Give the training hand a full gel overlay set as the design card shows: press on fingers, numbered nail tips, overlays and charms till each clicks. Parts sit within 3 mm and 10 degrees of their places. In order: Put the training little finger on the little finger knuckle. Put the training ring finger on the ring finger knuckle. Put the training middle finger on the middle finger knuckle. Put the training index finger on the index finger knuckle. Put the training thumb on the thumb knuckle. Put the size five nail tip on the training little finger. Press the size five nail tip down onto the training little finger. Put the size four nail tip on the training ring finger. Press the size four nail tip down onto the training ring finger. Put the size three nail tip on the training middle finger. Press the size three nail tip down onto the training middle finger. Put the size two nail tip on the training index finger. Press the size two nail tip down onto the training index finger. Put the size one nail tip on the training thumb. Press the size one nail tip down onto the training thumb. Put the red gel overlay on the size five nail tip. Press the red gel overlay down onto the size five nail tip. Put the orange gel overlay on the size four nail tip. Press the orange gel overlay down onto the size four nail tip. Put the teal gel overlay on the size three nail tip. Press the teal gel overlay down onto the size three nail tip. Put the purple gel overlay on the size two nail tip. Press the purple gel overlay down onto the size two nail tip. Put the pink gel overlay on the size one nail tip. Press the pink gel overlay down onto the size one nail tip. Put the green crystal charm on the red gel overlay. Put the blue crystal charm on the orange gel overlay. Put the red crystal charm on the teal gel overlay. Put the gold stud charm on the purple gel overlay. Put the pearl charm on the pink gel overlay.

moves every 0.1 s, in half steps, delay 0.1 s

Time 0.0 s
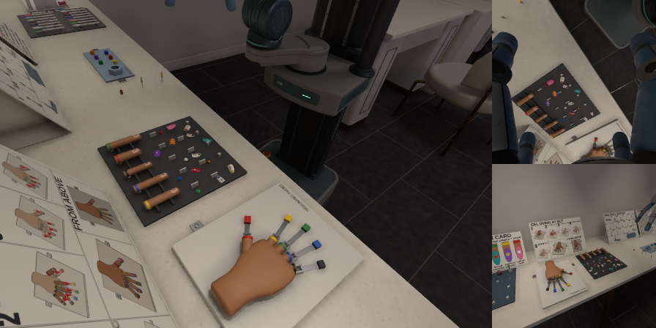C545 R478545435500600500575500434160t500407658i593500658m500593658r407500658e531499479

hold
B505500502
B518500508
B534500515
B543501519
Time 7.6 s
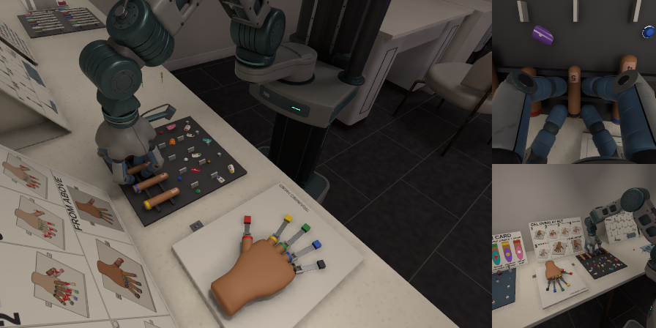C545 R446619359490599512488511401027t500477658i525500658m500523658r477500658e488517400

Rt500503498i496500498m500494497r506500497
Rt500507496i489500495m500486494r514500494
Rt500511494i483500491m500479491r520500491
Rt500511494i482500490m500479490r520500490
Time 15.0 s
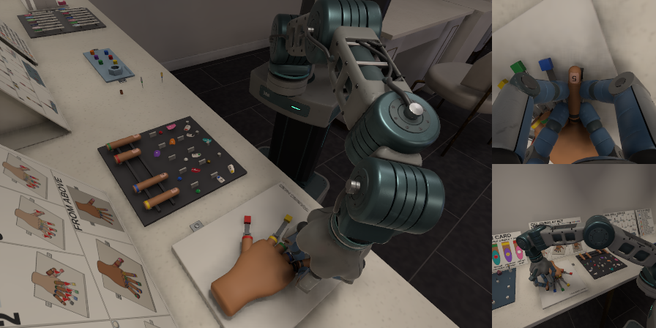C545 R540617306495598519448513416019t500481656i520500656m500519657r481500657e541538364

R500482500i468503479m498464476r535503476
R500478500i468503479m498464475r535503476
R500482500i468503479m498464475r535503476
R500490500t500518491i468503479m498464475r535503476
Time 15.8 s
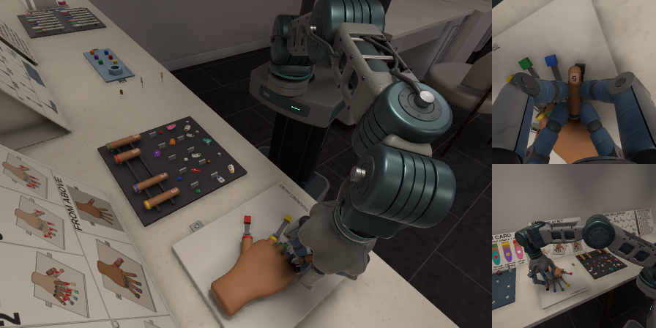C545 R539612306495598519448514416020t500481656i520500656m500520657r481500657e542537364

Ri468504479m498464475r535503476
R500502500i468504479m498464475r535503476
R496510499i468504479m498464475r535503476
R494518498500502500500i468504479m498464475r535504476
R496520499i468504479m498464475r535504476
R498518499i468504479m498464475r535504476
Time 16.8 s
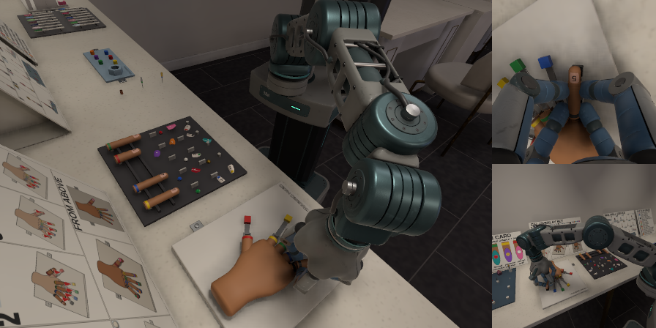C545 R539617306495598519447514416019t500481656i520500656m500519657r481500657e541538364

Ri468504479m498464475r535504475
Ri468504479m498464475r535504475
Ri468504479m498464475r535504475
R500504500i468504479m498464475r535504475
R500490500i468504479m498464475r535504475
R500482500i468504479m498464475r535504475
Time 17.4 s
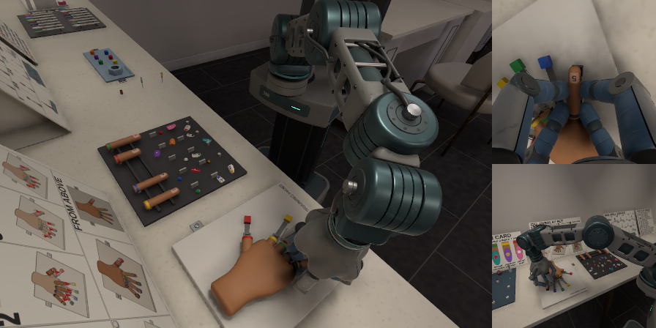C545 R539617306495598519447514416020t500481656i520500656m500520657r481500657e541538364

R500478500i468504479m498464475r535504476
R500484500i468504479m498464475r535504475
R500490500i468504479m498464475r535504475
R499494502i468504479m498464475r535504475
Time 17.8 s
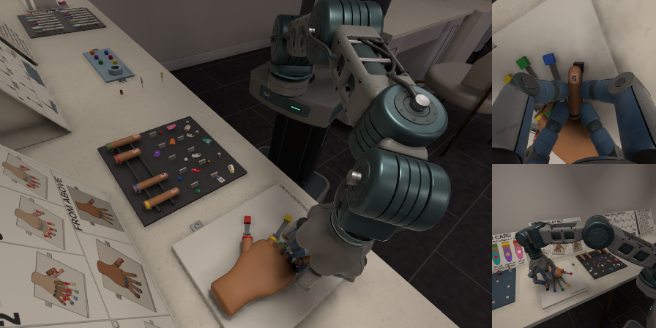C545 R539613306496598519447514416020t500481656i520500656m500520657r481500657e542538364

R499496502i468504479m498464475r535504475
Rt499517491i468504479m498464475r535504475
Ri468504479m498464475r535504475
Ri468504479m497464475r535504475
R500502500i468504479m497464475r535504475
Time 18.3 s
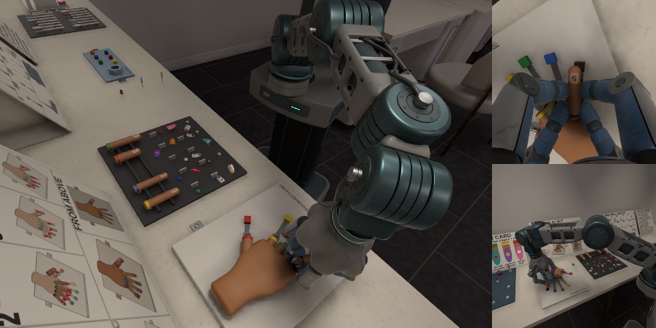C545 R539612306496598520447514416020t500481656i520500656m500520657r481500657e542537364

R502510501t499517491i468504479m497464475r535504475
R502518504500498500500t499517491i468504479m497464475r535504475e490506501
R501520503t499517491i468504479m497464475r535504475e487508501
R500518500t499517491i468504479m497464475r535504475
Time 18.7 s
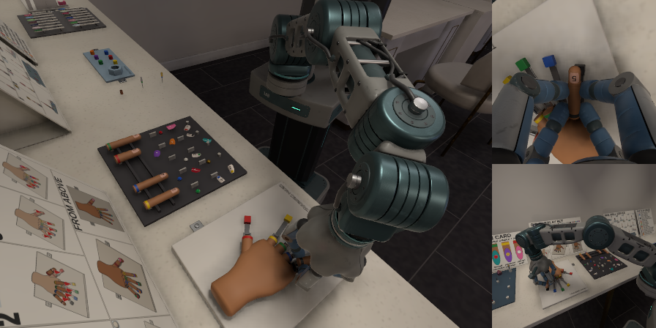C545 R539615307495598520448514416020t500481656i520500656m500520657r481500657e541538364

R501516498t499517491i469504479m497464475r535504475
R500514500t499517491i469504479m497464475r535504475
R499512502t499517491i469504479m497464475r536504475
Rt499517491i469504479m497464475r536504475
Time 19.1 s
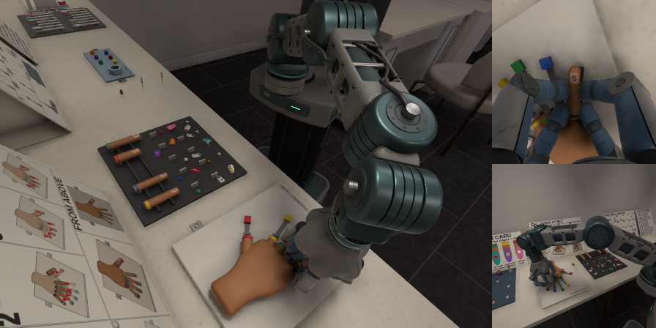C545 R539617306495598519448514416019t500481656i520500656m500519657r481500657e540539364

Rt499517491i469504479m497464475r536504475
Rt499517491i469504479m497464475r536504475
Rt499517491i469504479m497464475r536504475
R500504500t499517491i469504479m497464475r536504475
R500492500t499517491i469504479m497464475r536504475
R499484502t499517491i469504479m497464475r536504475
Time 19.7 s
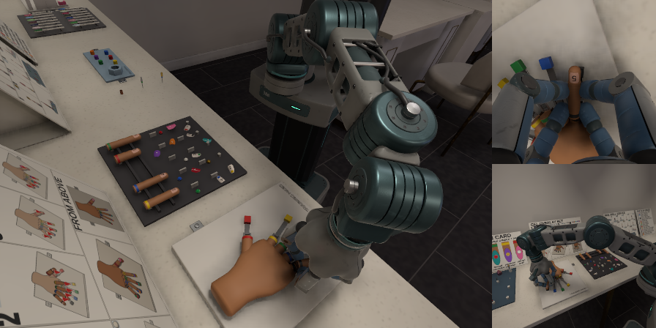C545 R539617306495598519448513416020t500481656i520500656m500520657r481500657e540538364

R499478502t499517491i469504479m497464474r536504475
R500482500t499517491i469504479m497464474r536504475
R501488498i469504480m497464475r536504475
Ri469504480m497464475r536504475
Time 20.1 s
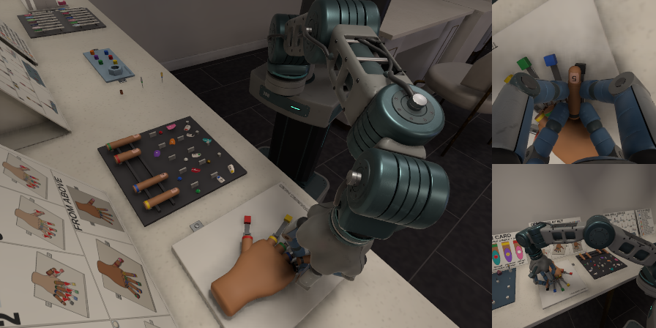C545 R539613306495598519448514416020t500481656i520500656m500520657r481500657e541538364

R499498502i469504480m497464475r536504475
Rt499517492i469504480m497464475r536504475
Rt499517492i469504480m497464475r536504475
Rt499517492i469504480m497464475r536504475
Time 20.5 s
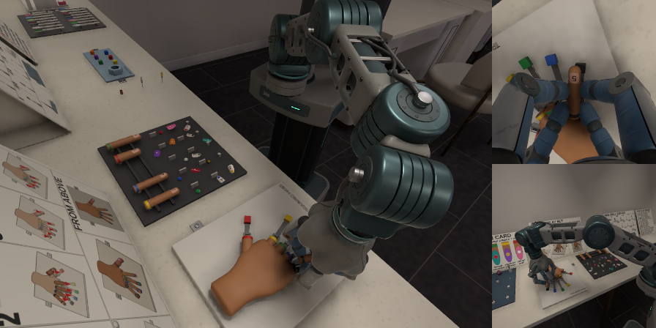C545 R539613306495598520448514416020t500481656i520500656m500520657r481500657e541538364

R500502500t499517491i469504480m497464475r536504475
R499510497t499517491i469504480m497464475r536504475
R501518496500498500500t499517491i469504480m497464475r536504475
R499520497i469504480m497464475r536504475
